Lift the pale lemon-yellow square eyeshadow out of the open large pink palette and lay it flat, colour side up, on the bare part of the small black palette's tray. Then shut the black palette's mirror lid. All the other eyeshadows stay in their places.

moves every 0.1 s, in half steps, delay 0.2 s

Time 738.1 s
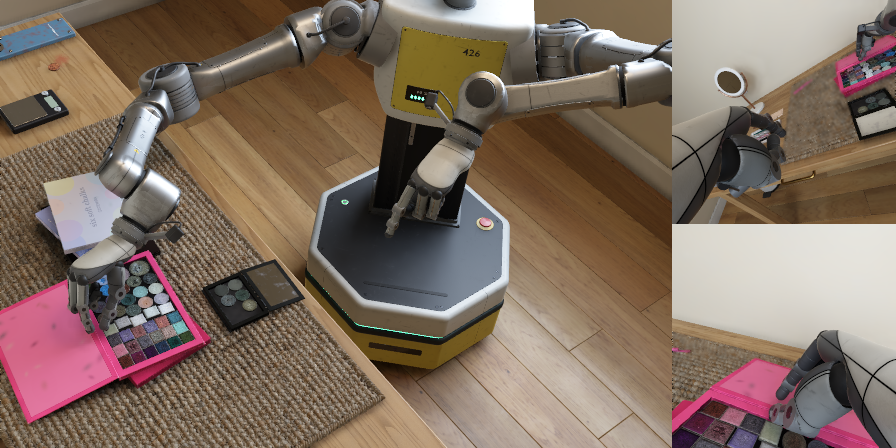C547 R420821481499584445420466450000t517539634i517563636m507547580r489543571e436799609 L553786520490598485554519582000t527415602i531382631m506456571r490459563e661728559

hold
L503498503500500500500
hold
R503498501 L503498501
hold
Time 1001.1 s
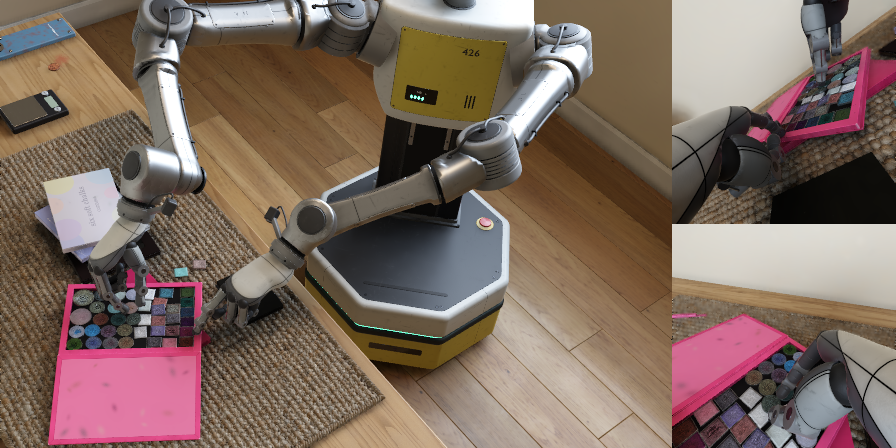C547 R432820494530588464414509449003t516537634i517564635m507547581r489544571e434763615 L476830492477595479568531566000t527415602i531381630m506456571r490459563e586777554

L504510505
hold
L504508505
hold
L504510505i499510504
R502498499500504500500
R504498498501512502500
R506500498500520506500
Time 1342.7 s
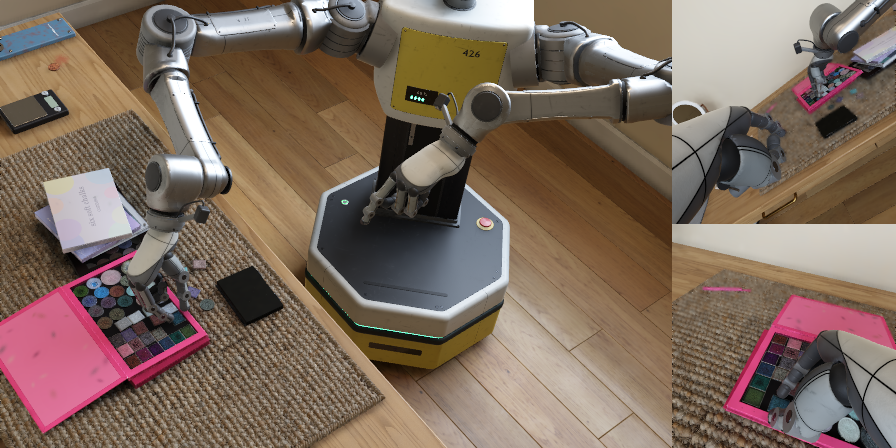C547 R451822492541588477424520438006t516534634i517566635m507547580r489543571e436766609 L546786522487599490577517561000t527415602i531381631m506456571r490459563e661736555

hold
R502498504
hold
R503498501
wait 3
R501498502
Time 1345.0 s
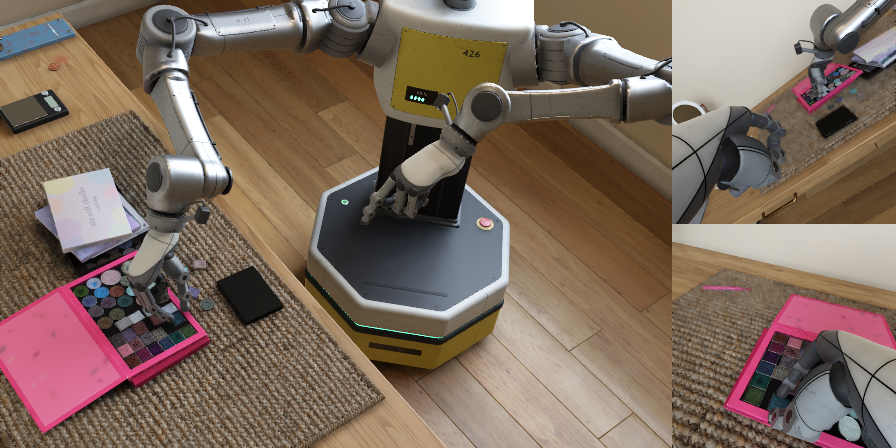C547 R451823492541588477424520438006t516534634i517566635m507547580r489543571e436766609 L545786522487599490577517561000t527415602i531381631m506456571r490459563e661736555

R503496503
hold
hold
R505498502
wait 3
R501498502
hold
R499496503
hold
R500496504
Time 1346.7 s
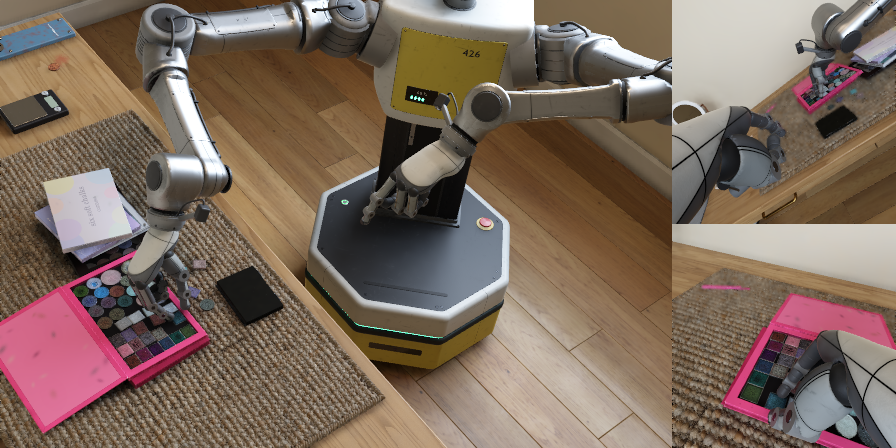C547 R451823493541588477424520438006t516534634i517566635m507547580r489543571e435766610 L545786522487599490577517561000t527415602i531381631m506456571r490459563e661736555

hold
R500498504
R500498504
hold
hold
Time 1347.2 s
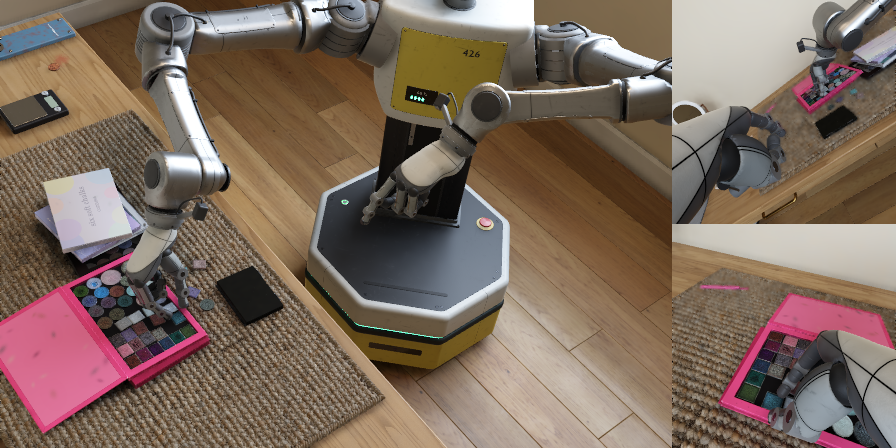C547 R450823494541588477424520438006t516534634i517566635m507547580r489543571e435766611 L545786522487599490577517561000t527415602i531381631m506456571r490459563e661736555

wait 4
R501496502
hold
R502496504
hold
hold
R501498502
hold
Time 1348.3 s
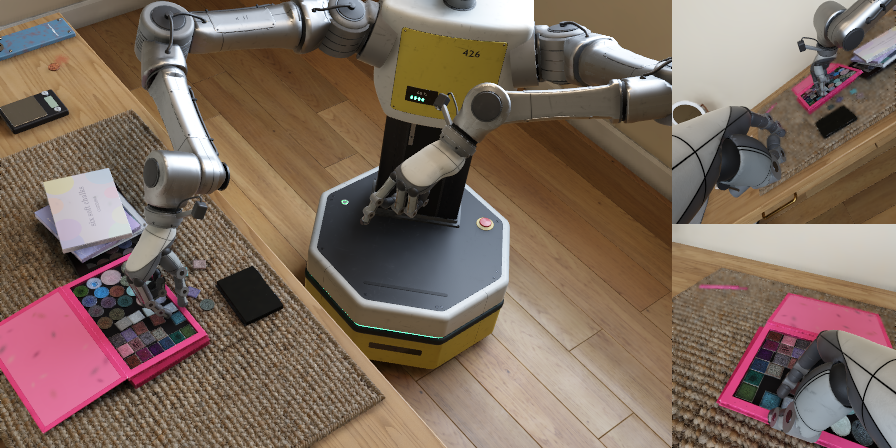C547 R450823494541588477424520438006t516534634i517566635m507547580r489543571e435766611 L545786522487599490577517561000t527415602i531381631m506456571r490459563e661736555

hold
R502496504
hold
hold
R501498502
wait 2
R502498504i500501500
hold
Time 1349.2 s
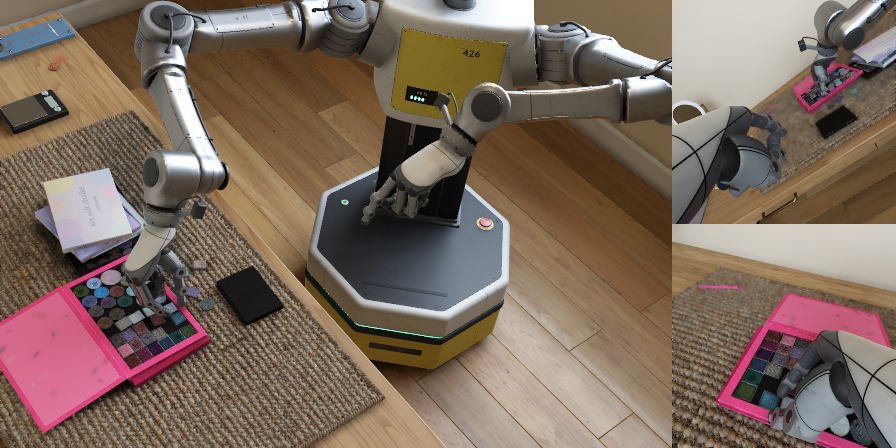C547 R450823495541588477424520438006t516534634i517566635m507547580r489543571e435766612 L546786522487599490577517561000t527415602i531381631m506456571r490459563e661736555

hold
R501496502
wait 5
R502498504
hold
hold
hold
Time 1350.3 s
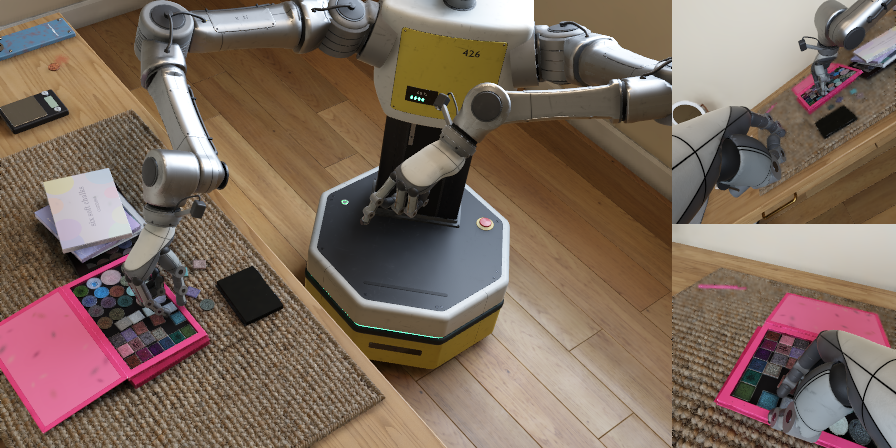C547 R449823495541588477424520438006t516534634i517566635m507547580r489543571e434766612 L546786522487599490577517561000t527415602i531381631m506456571r490459563e661736555

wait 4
R505496502
R506496504
R506496504
R504498505
R506498504
R506498504
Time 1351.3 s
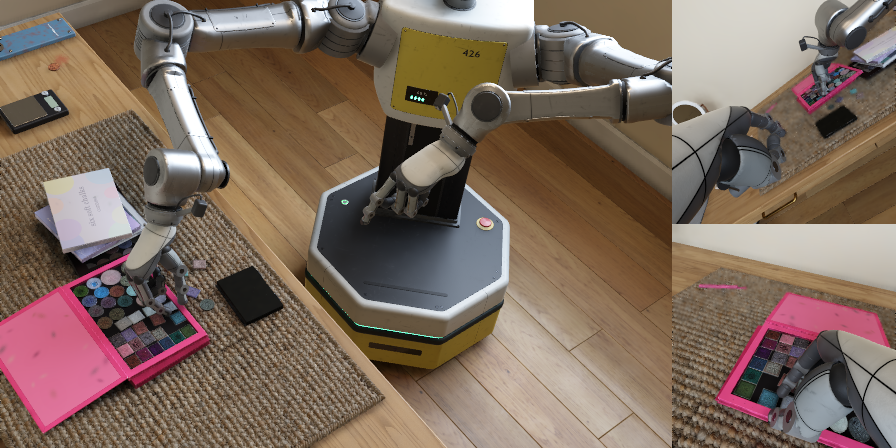C547 R450823496541588477424520438006t516534634i517566635m507547580r489543571e434766613 L546786522487599490577517561000t527415602i531381631m506456571r490459563e661736555

R506498504
R504496505
R504496505
hold
R506498504
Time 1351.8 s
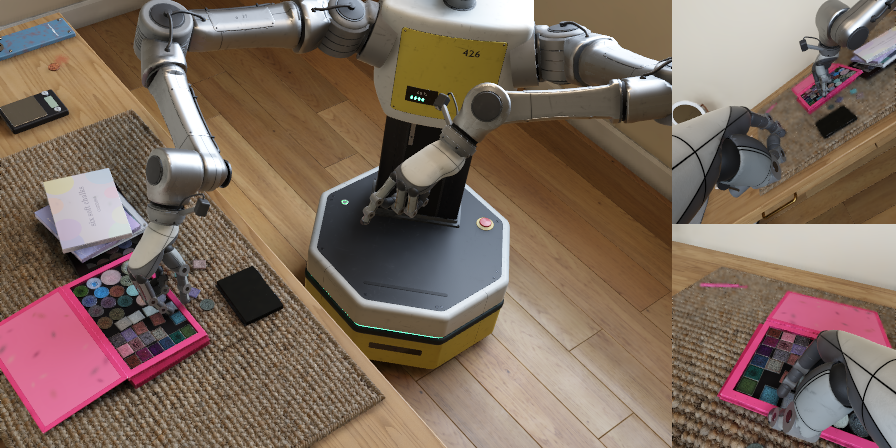C547 R451823496541588477424520438006t516534634i517566635m507547580r489543571e434766613 L546786522487599490577517561000t527415602i531381631m506456571r490459563e661736555

hold
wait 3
R501496502
hold
hold
R502498504
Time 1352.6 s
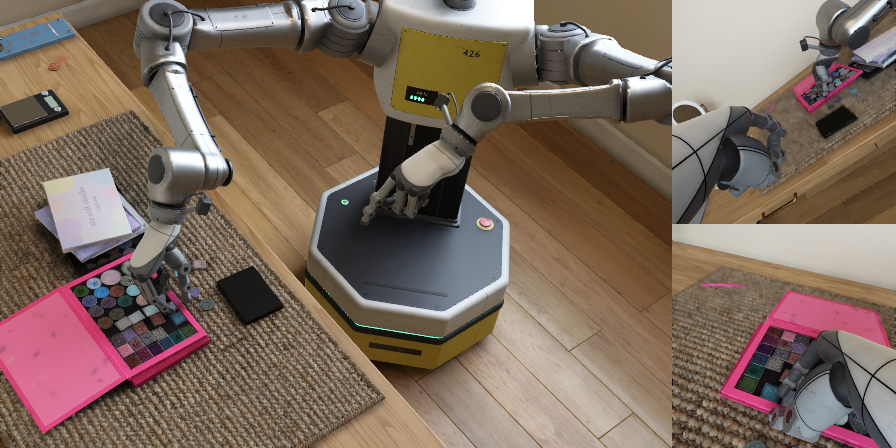C547 R451823497541588477424520438006t516534634i517566635m507547580r489543571e434766613 L545786522487599490577517561000t527415602i531381631m506456571r490459563e661736555

hold
hold
R501498502
hold
hold
R502496504
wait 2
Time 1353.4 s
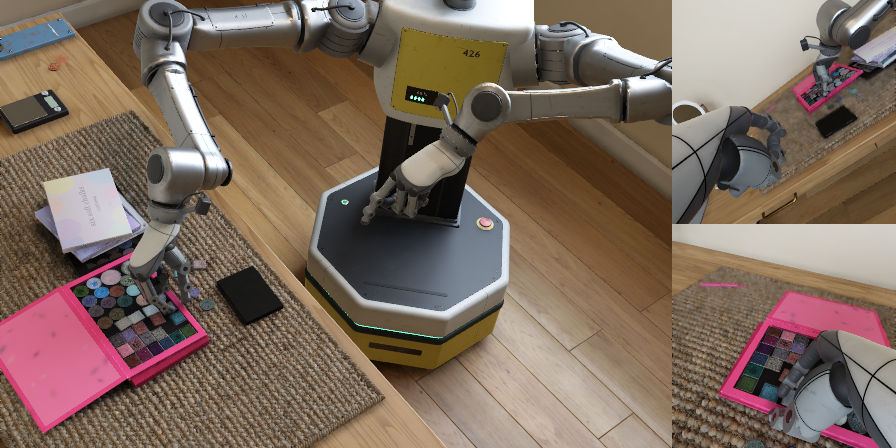C547 R451823497541588477424520438006t516534634i517566635m507547580r489543571e434766614 L546786522487599490577517561000t527415602i531381631m506456571r490459563e661736555

R501498502
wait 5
R502496504
R500496504
hold
hold
hold
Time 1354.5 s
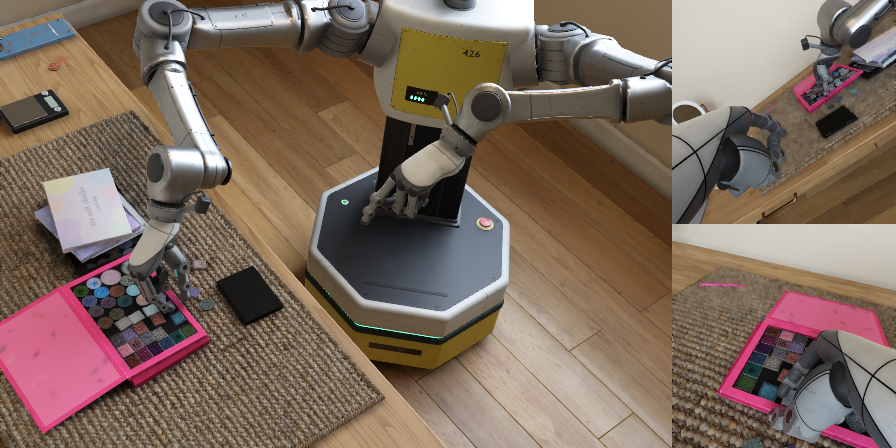C547 R451823498541588477424520438006t516534634i517566635m507547580r489543571e434766614 L545786522487599490577517561000t527415602i531381631m506456571r490459563e661736555

hold
R504496500
R504492500
R504490498
R514490488
R526494474
R531498470e519500462
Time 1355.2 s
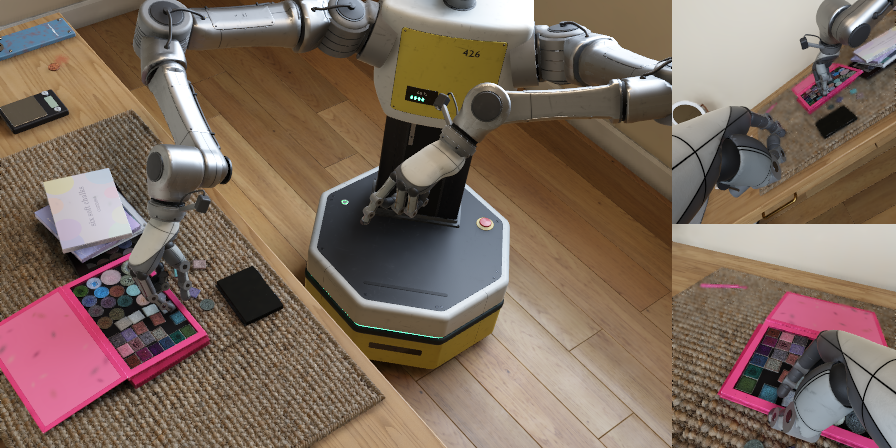C547 R452822496541588477424520438006t516534634i517566635m507547580r489543571e434765613 L545786522487599489577517561000t527415602i531381631m506456571r490459563e661736555

R524500475
R516500487
hold
hold
R501498502
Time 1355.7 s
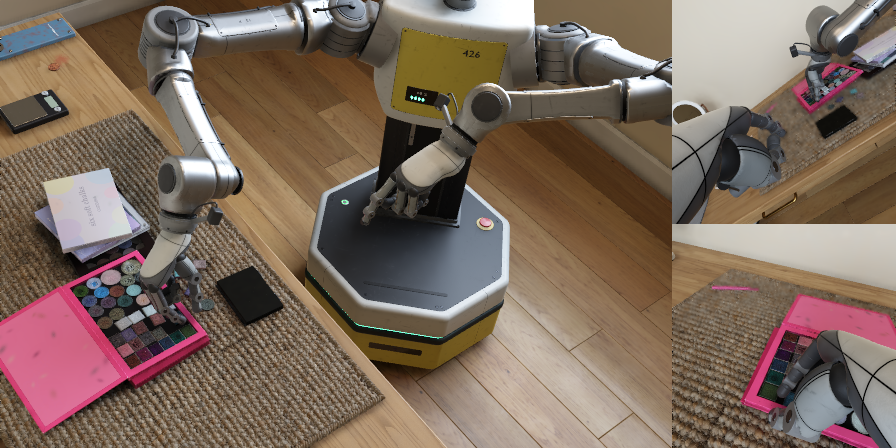C547 R457822491541588477424520438006t516534634i517566635m507547580r489543571e437765607 L545786522487599490577517561000t527415602i531381631m506456571r490459563e661736555

hold
R503498501
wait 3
R501500502
hold
hold
R503498501
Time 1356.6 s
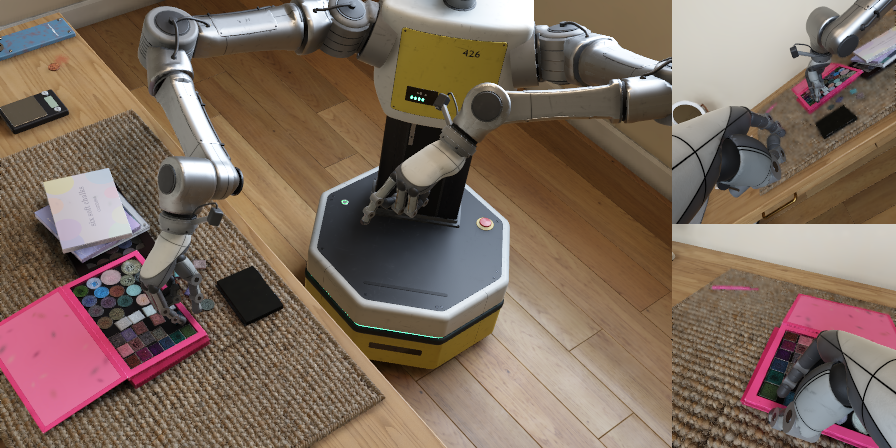C547 R456823491541588477424520438006t516534634i517566635m507547580r489543571e437766607 L546786522487599490577517561000t527415602i531381631m506456571r490459563e661736555

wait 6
R503498503
hold
R501498502
hold
hold
R503498501
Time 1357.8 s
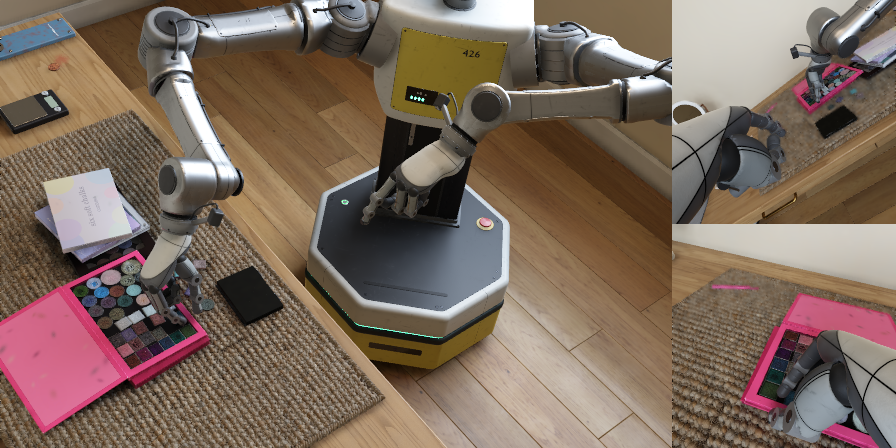C547 R456823491541588477424520438006t516534634i517566635m507547580r489543571e437766607 L546786522487599490577517561000t527415602i531381631m506456571r490459563e661736555

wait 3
R502496504
hold
hold
R501498502
hold
hold
R502496504
hold
hold
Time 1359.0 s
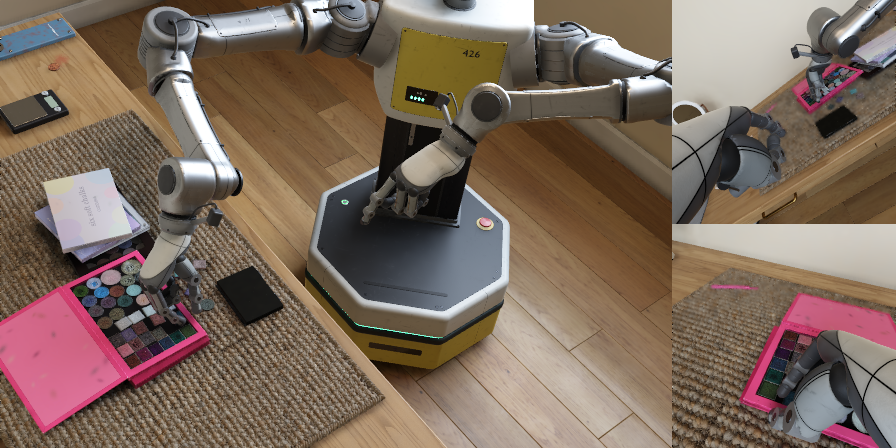C547 R456823491541588477424520438006t516534634i517566635m507547580r489543571e437766607 L545786522487599490577517561000t527415602i531381631m506456571r490459563e661736555

R501498502
hold
hold
R502498504
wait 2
R501496502
hold
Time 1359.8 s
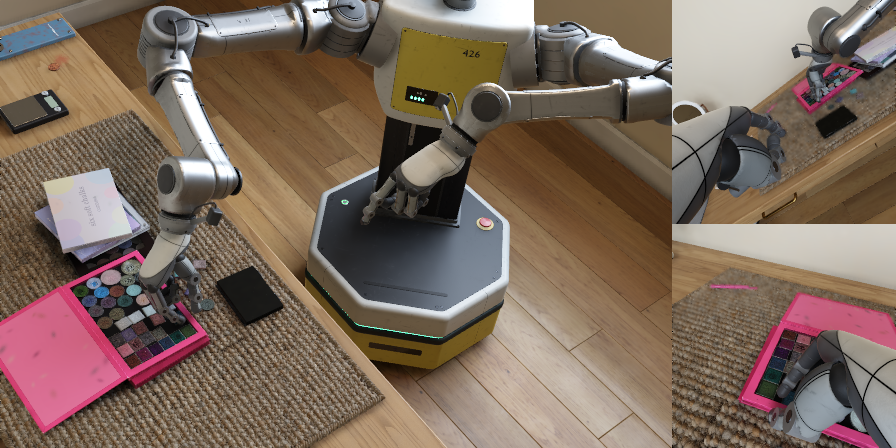C547 R456823492541588477424520438006t516534634i517566635m507547580r489543571e437766608 L546786522487599490577517561000t527415602i531381631m506456571r490459563e661736555

hold
R502498504
hold
hold
R501496502
hold
hold
R502498504
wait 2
R501496502
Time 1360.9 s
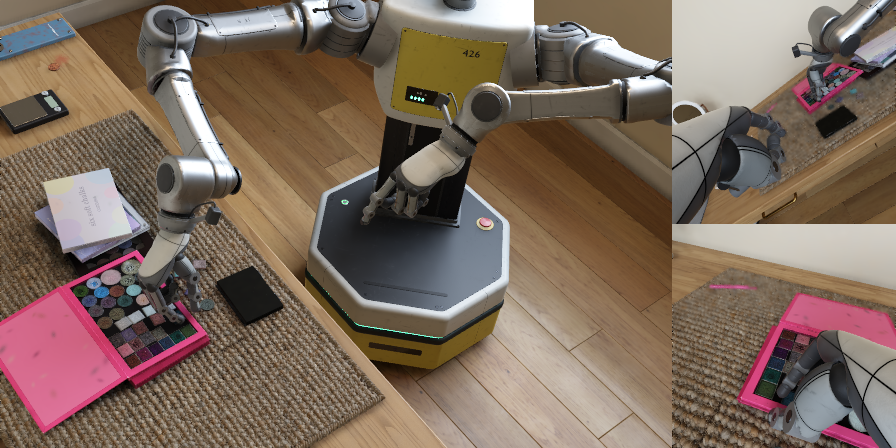C547 R456823492541588477424520438006t516534634i517566635m507547580r489543571e436766608 L546786522487599490577517561000t527415602i531381631m506456571r490459563e661736555

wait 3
R502498504
hold
R501498502
hold
R501498502
hold
hold
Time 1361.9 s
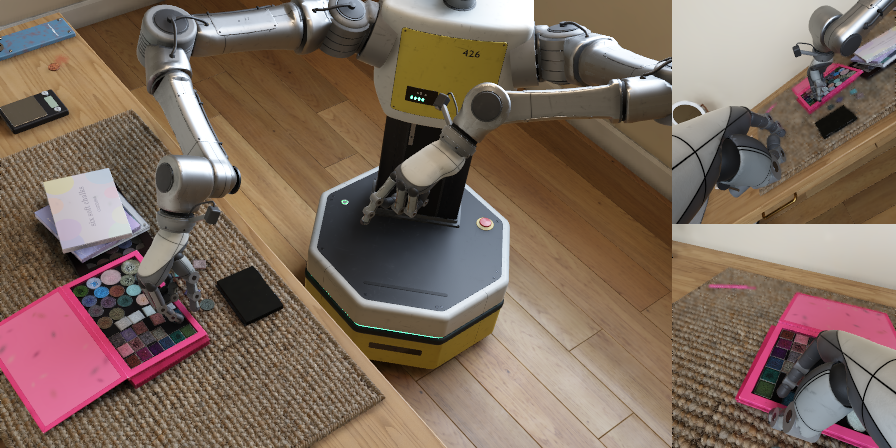C547 R455823492541588477424520438006t516534634i517566635m507547580r489543571e436766609 L546786522487599490577517561000t527415602i531381631m506456571r490459563e661736555

R502496504
hold
hold
R501498502
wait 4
R503496501
R503494501
R503492501
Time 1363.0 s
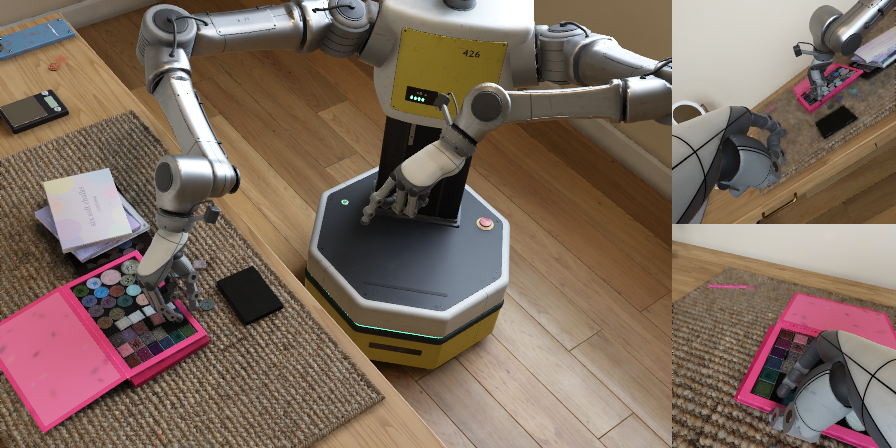C547 R455823493541588477424520438006t516534634i517566635m507547580r489543571e436766609 L546786522487599490577517561000t527415602i531381631m506456571r490459563e661736555

R502490499
R502488499
hold
R501494502
hold
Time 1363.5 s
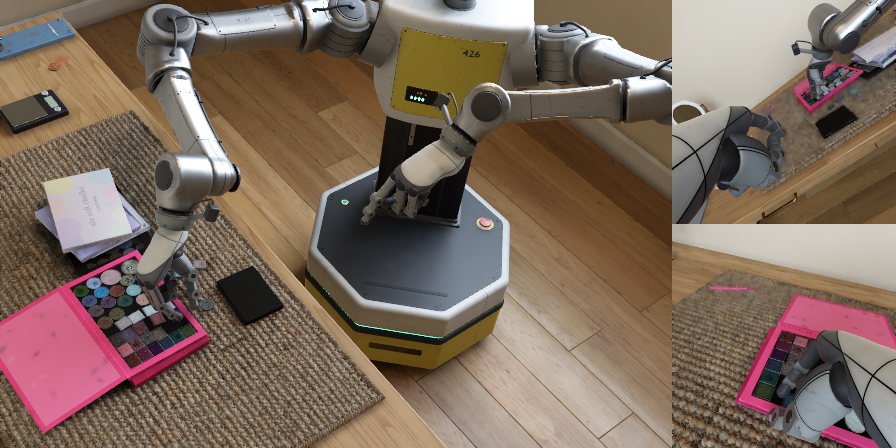C547 R455821492541588477424520438006t516534634i517566635m507547580r489543571e436765609 L546786522487599490577517561000t527415602i531381631m506456571r490459563e661736555

hold
R493496499500502500500
R481494495500504500500
R470494491500508500500
R466496490500510500500
R468496491500510500500
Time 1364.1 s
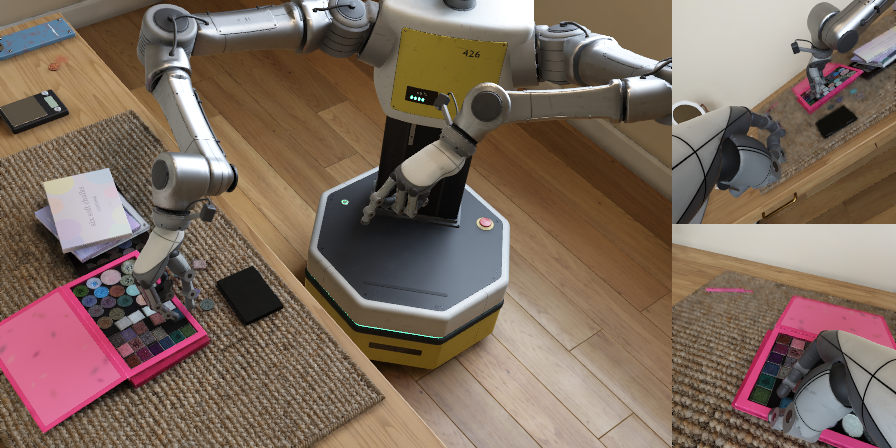C547 R452821491541588477423520440006t516534634i517566635m507547580r489543571e437766608 L546786522487599490577517561000t527415602i531381631m506456571r490459563e661736555

R475498493500508500500
R485502495500506500500
R490506497
hold
hold
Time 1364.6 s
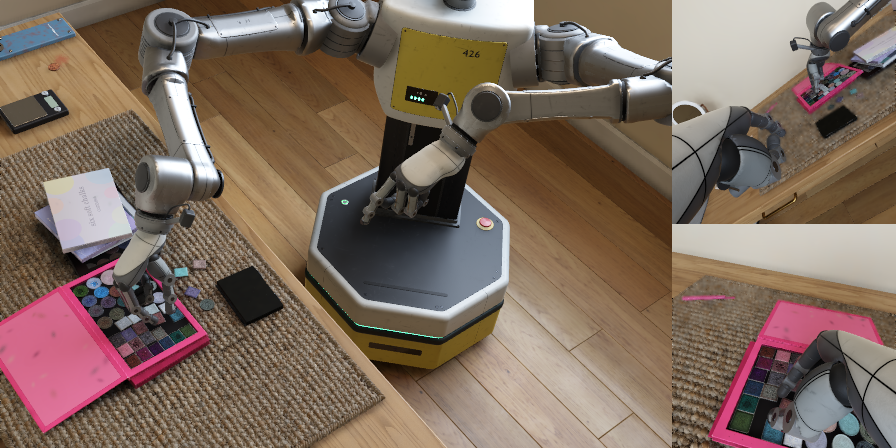C547 R445821489540588474419521446006t516534634i517566635m507547580r489543571e437767606 L545786522487599490577517561000t527415602i531381631m506456571r490459563e661736555

hold
R500498506
R497498510
R496500512
R496500512
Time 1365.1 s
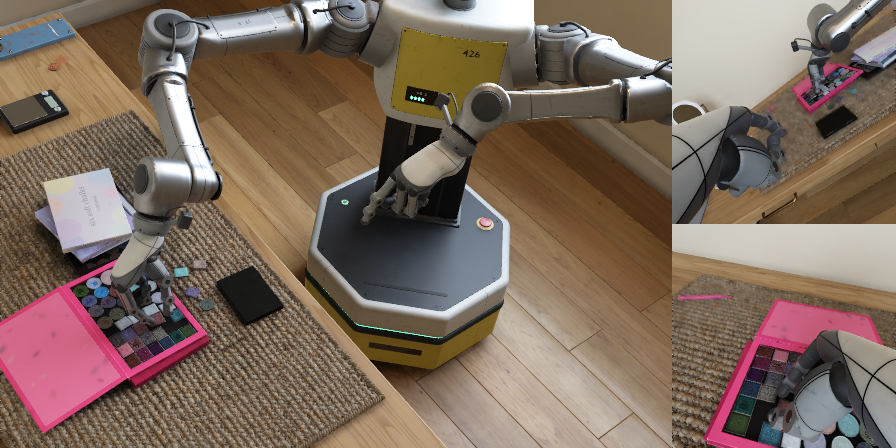C547 R444822489540588474419521446006t516534634i517566635m507547580r489543571e437767607 L546786522487599490577517561000t527415602i531381631m506456571r490459563e661736555

hold
R501496502500502500500
hold
hold
hold
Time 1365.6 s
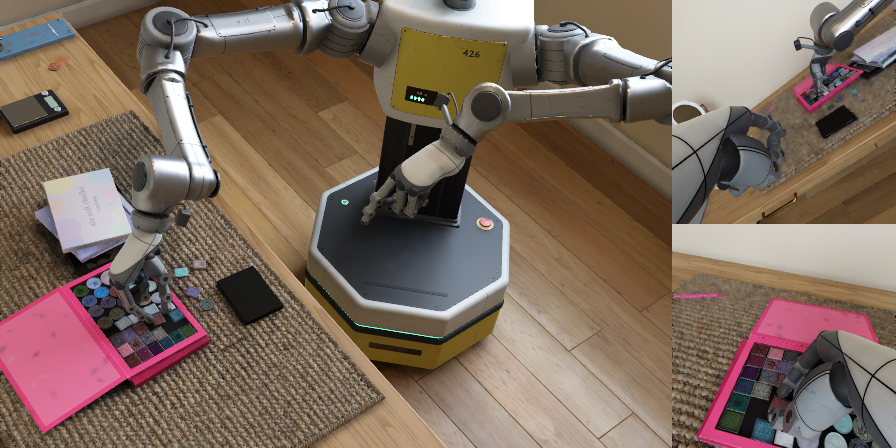C547 R443822491539588474418521446006t516534634i517566635m507547580r489543571e436767608 L546786522487599490577517561000t527415602i531381631m506456571r490459563e661736555

R502498504
R501500502
hold
R503498501
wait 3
R503498501
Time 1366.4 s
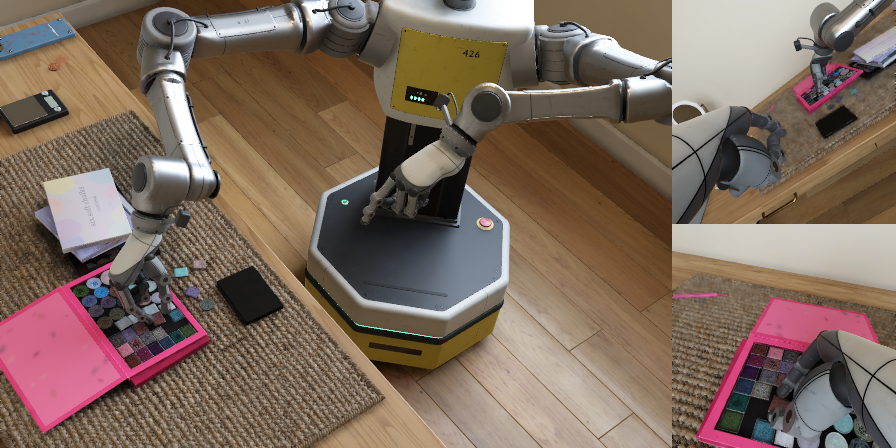C547 R443823491539588474418521447006t516534634i517566635m507547580r489543571e436767608 L545786522487599490577517561000t527415602i531381631m506456571r490459563e661736555

hold
hold
R502498504
hold
hold
hold
R503498501
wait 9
R505496502
hold
hold
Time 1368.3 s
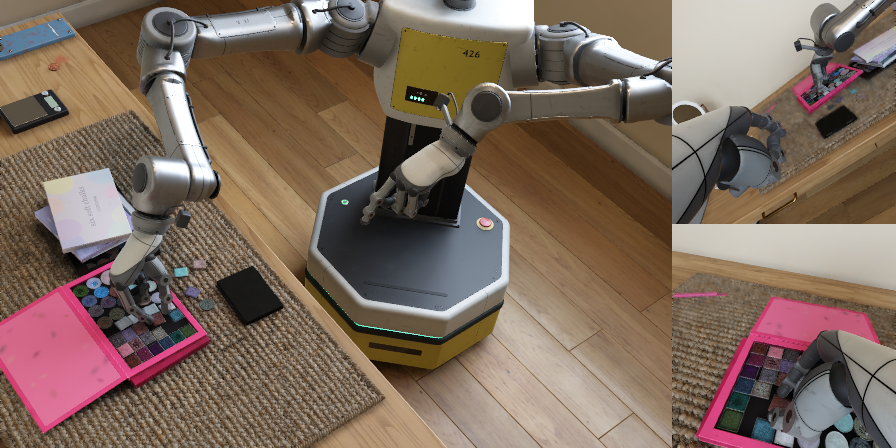C547 R443823491539588474418521446006t516534634i517566635m507547580r489543571e436767608 L545786522487599490577517561000t527415602i531381631m506456571r490459563e661736555

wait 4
R503498503
hold
hold
R503496501
hold
hold
R503498503
hold
hold
